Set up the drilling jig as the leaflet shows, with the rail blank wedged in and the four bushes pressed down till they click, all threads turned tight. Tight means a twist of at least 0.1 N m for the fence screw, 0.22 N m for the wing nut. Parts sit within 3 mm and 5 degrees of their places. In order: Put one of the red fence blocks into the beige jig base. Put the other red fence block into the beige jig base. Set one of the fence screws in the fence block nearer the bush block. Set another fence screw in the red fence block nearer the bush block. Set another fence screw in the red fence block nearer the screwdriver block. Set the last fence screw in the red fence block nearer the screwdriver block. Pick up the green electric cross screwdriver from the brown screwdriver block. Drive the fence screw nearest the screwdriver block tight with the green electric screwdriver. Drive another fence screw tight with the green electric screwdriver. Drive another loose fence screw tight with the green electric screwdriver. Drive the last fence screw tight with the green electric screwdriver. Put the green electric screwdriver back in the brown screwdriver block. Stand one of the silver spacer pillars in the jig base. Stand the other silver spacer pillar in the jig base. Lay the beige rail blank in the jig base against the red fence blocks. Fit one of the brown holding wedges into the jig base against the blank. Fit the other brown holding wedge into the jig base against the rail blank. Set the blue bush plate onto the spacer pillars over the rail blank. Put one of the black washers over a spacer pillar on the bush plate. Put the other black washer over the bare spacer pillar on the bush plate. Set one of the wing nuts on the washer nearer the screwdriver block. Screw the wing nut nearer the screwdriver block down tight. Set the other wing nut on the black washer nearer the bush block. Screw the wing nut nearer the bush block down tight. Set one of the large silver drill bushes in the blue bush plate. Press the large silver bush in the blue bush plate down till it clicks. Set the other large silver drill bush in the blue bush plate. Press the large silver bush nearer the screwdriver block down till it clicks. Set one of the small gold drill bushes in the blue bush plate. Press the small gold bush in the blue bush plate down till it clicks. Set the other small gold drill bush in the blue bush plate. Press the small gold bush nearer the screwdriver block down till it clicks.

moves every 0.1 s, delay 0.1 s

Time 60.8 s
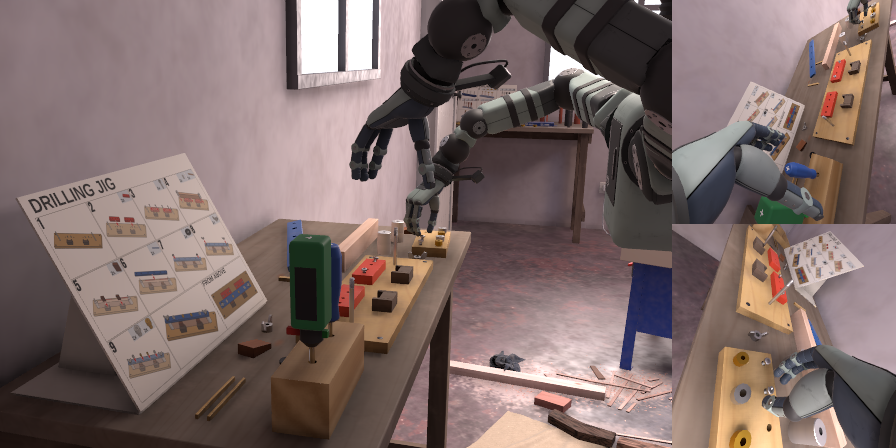C513 R551593640499600500416500445022t512522605i520557606m505557605r492534555e633515648 L522534470500600500569500428081t513510603i518411604m503411605r489410602e583504410

R501506499t500506500i500493500m500495500
R501503499t500505500i500494500m500495500
Rt500505500m500494500
Rt500503499i500497499m500498499
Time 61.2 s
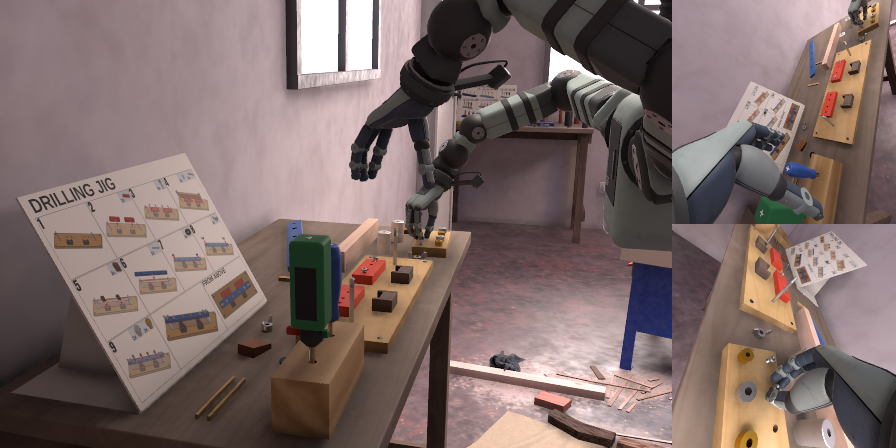C513 R551596640500600499417499444010t512528605i520550606m505552606r492534555e632516648 L522534471500600500569500428081t513510603i518411604m503411605r489410602e583504410

Rt500503499i500497499m500499499r500500499
Rt500503499i500497499m500498499
Rr500500498
hold
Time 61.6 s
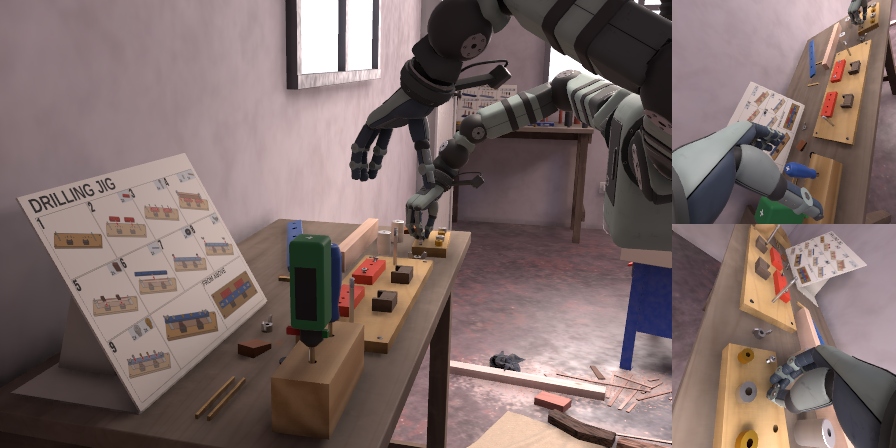C513 R551596640500600499417499444004t513531605i520546605m505550605r492534554e632516648 L522534471500600500569500428081t513510603i518411604m503411605r489410602e583504410

hold
hold
R501486500
R500471498
